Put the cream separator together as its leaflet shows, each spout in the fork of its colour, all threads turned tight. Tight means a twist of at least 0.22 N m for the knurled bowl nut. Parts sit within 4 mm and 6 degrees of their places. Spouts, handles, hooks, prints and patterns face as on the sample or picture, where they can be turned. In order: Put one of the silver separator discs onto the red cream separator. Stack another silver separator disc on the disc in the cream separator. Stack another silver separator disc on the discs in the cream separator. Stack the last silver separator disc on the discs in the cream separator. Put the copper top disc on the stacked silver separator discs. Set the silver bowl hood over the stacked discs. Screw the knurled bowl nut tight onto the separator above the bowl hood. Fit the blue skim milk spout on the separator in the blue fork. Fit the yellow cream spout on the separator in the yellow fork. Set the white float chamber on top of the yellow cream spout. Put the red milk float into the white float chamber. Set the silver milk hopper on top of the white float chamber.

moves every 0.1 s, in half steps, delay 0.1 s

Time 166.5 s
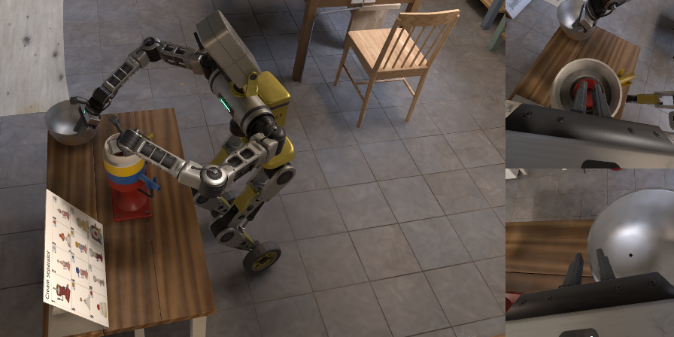C549 R351886610446580473455500589026e425820677 L414831550470574560589500545012e496802490

R500522500
R500516500
hold
hold
hold
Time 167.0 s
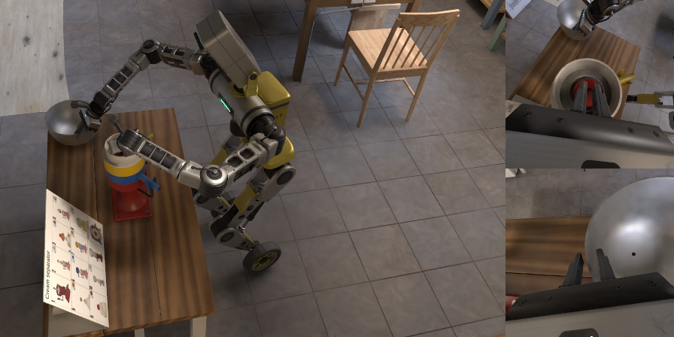C549 R351889610446580473455500589026e425821676 L414831550470574560589500545012e496802490

R500500500
hold
hold
R500500500500500500474
hold
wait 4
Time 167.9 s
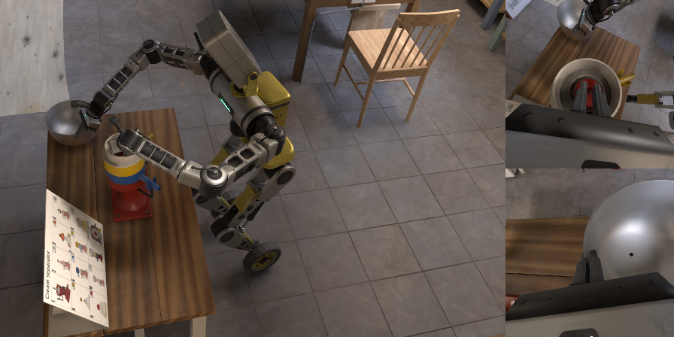C549 R351889610446580474455498589004e425821676 L414831550470574560589500545012e496802490

R501490497 L498502501500500500516
R501472497
R503444498497494499500
R505418497501488502500 L502496499
R511398491501484502500 L502486499
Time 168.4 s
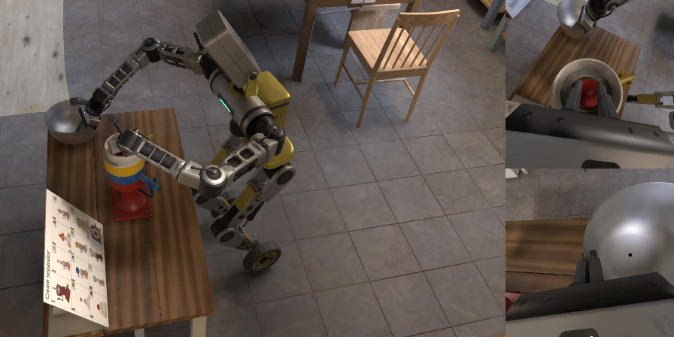C549 R352883610447580472454501589003e425819678 L413832550470574560589500545028e496802491

R519392485501482502500 L500474500
R527392483501478502500e506460517 L504458500500496500500
R533394477501476502500e506462513 L512448497500492500500
R538394474501476502500 L532448487500486500500
R543398470501474502500 L554452480500480500500
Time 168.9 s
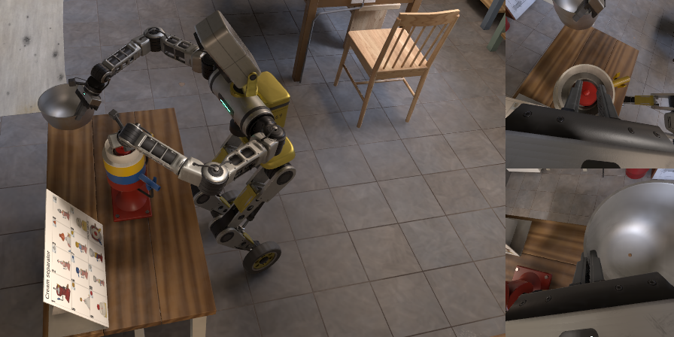C549 R359852605454580462437500577003e428808683 L415822550467574558587500549028e499796489

R548402467501470502500 L568452473500472500500
R552404467499468503500 L572450471500466500500
R557406464499466503500 L567452474502464499500
R560408460501466502500 L559454477502464499500
R563412458501464502500 L554456477500464500500
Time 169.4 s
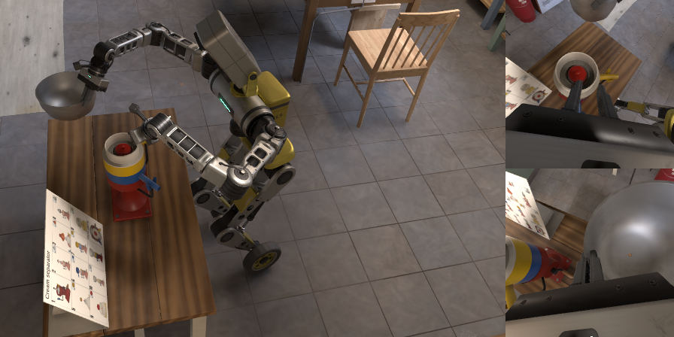C549 R373826595466579450417500556003e427802682 L433809543452574547569500572028e520787479

R568418457498464501500 L552458477500464500500
R571422455498464501500 L550458478500464500500
R573424454501464502500e489464467 L552456477502464499500
R574430453501466502500 L558454475502464499500e557468504
R573438454499470503500 L562452475499464498500
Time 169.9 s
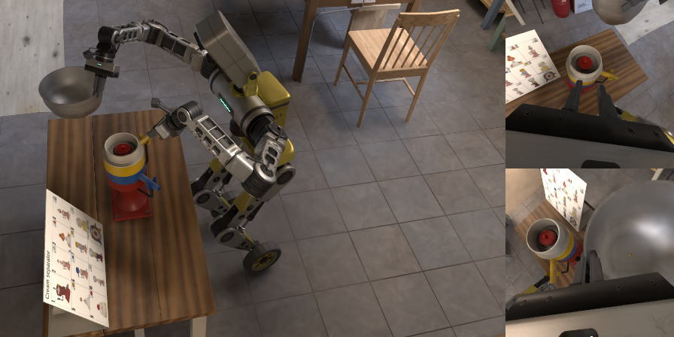C549 R392805583485579441403500524003e424794673 L447797536438574528541500591028e536779478

R563452460499474503500 L567452474499466498500
R549462469499480503500 L568458473500470500500
R534476479498488501500 L562476475500476500500
R522486486498494501500 L550494482500484500500
R508494495 L530508491501490497500
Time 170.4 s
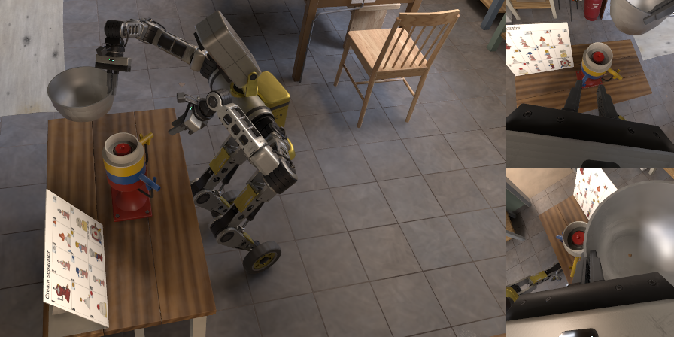C549 R406794574496579439400500506003e422790667 L465787529433574510514500599028e549777478

R502496499501498502500 L513516494501494497500
L503512498
R500500500499500503500
hold
hold
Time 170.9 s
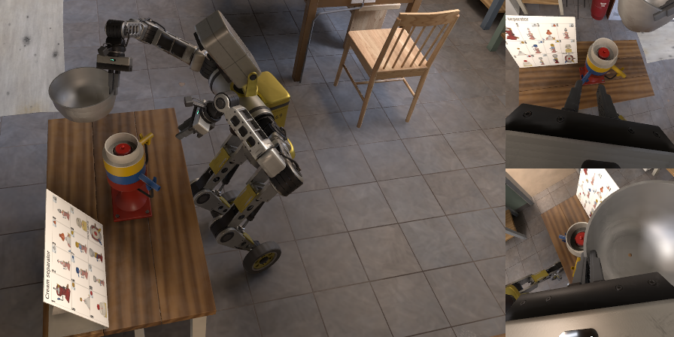C549 R407794574497579439400500505003e422790666 L467789528434574507510499599028e551778478

hold
R507494496499498503500
R519488488499494503500
R540480477499488503500
R559476465502484503500
R576476452502482506500
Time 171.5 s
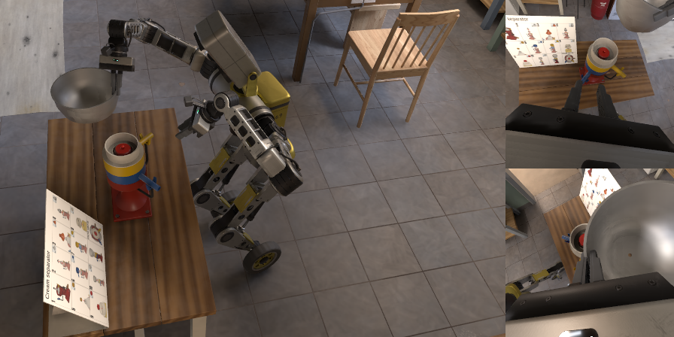C549 R412791570500579439400499499003e421787662 L467789528434575507510499599028e551778478

R586480445500480507500
R587492447500480504500
R580508451500484504500
R565526461500486504500e498494471
R548540472499488503500e497504483
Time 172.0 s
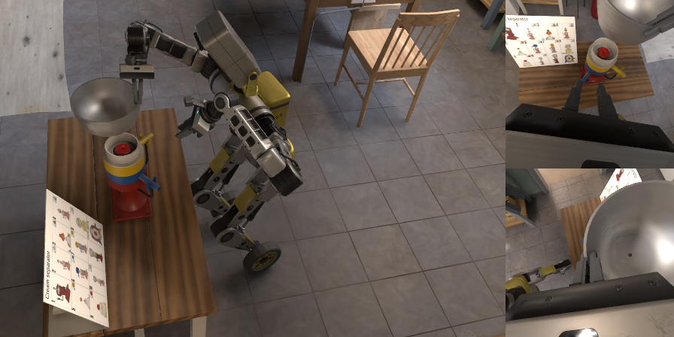C549 R435790556507580440402495482003e420783650 L467789528434575507510499599028e551778478

R527548483498492501500e494516494
R510550494500494500500e494520502
R502546499
R498540501499500503500
R498530501
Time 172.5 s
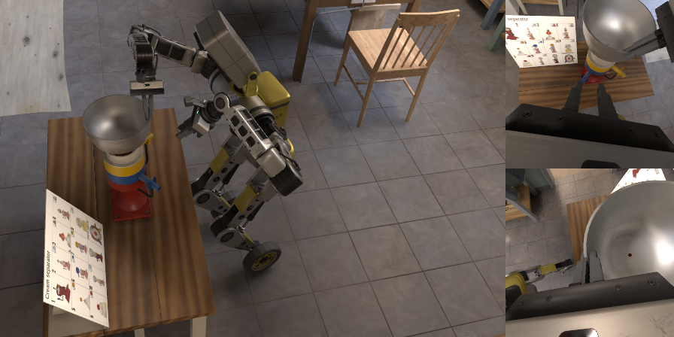C549 R440803553511580441403495476003e419788650 L467789528434575507510499599028e551778478

R501522502
hold
R500502500
hold
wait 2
R500502500502500499522
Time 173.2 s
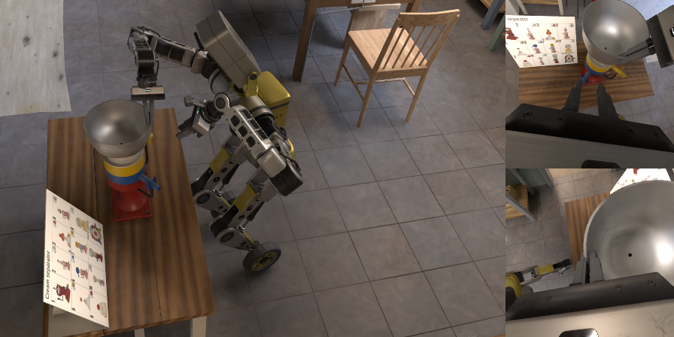C549 R440806553510580441403494476003e418789651 L467789528434574507510499599028e551778478

hold
hold
hold
R500492500
R500480500
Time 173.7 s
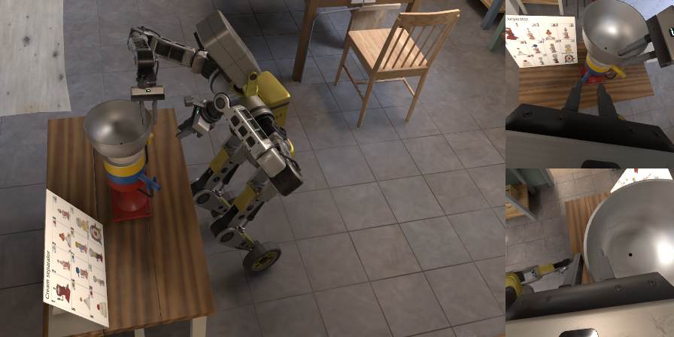C549 R440807553510580441403495476025e418789650 L467789528434574507510499599028e551778478

R500462500 L500500500500500500540
R497446499 L500500500500500500540
R489446509500506500500 L500500500500500500538
R476458525499514498500
R460470542497524499540
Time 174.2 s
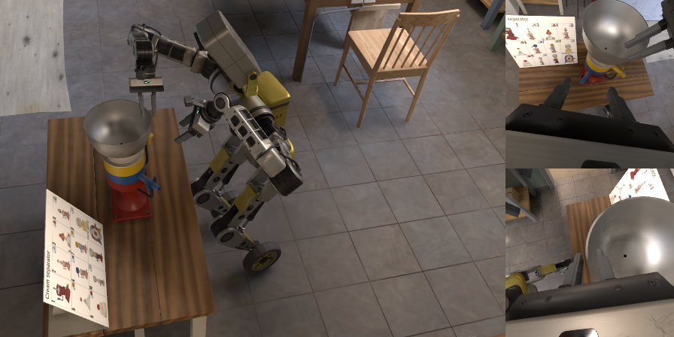C549 R438795554509580441402495479025e420784651 L467789528434574507510499599070e551778478

R447478555497532499540
R444484557496536498530
R444488554496536498500
R449488551497538499500
R453488549499538498500
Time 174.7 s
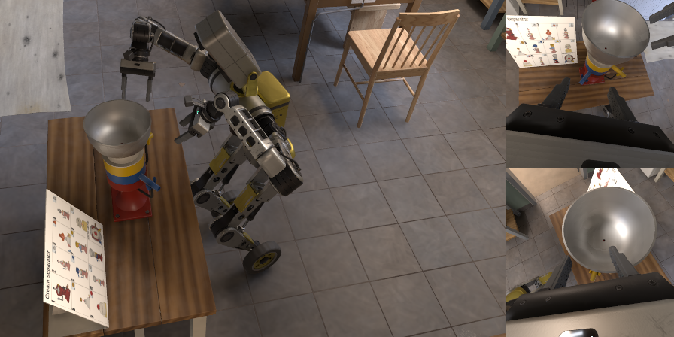C549 R424790569491578438401496510070e423785665 L467789528434574507510499599070e551778478

R455488545497538499500
R454490543497538499500e515496535
R454488548497538499500e517494534
R452486552497538499500
R447490555497538499500
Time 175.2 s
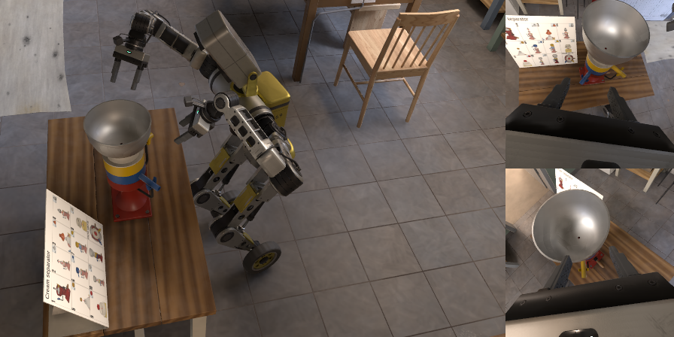C549 R412787582470577443411498545070e427784674 L467789528434574507510499599070e551778478

R445492559496536500500
R446498558497532502500
R454508551498524501500
R468516535500518500500
R483518518500512500500
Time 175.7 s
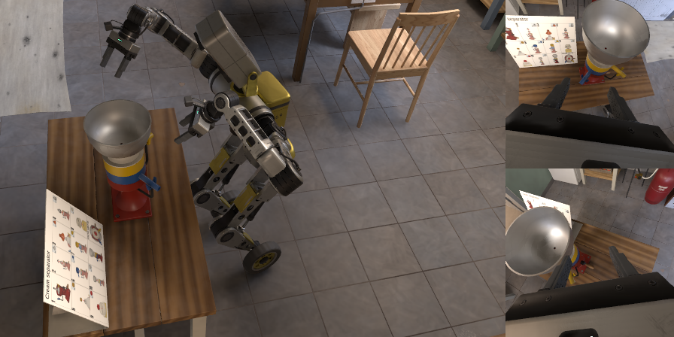C549 R398787596455575452427500568070e430788682 L467789528434574507510499599070e551778478

R494514506
hold
hold
hold
hold
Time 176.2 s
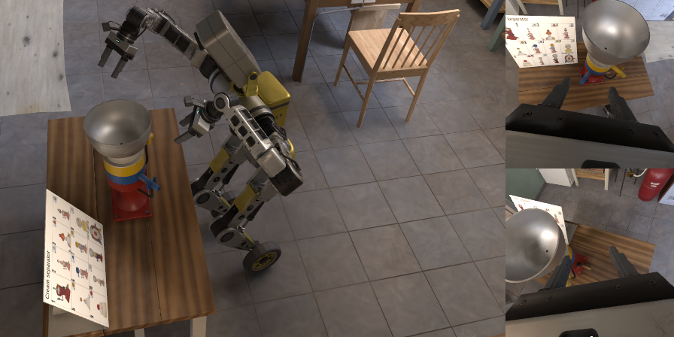C549 R397789598453575453430500571070e430789682 L467789528434574507510499599070e551778478

hold
hold
hold
hold
hold
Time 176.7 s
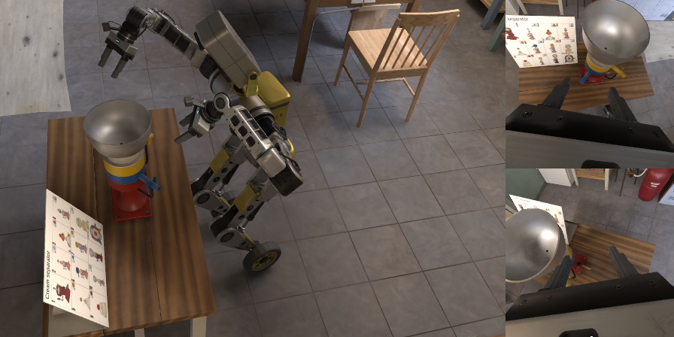C549 R397789598453575453429500571070e430789682 L467789528434574507510499599070e551778478

hold
hold
hold
hold
hold
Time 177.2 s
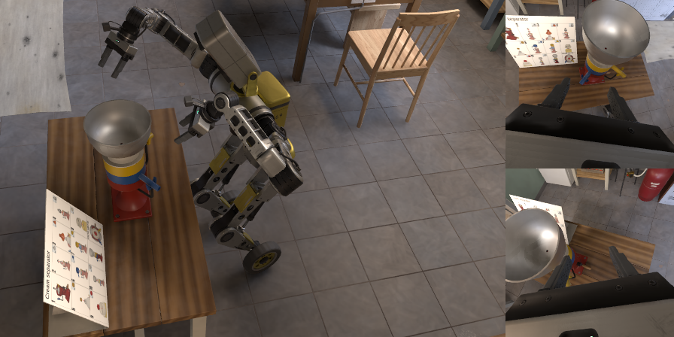C549 R397789598453575453429500571070e430789682 L467789528434574507510499599070e551778478

done
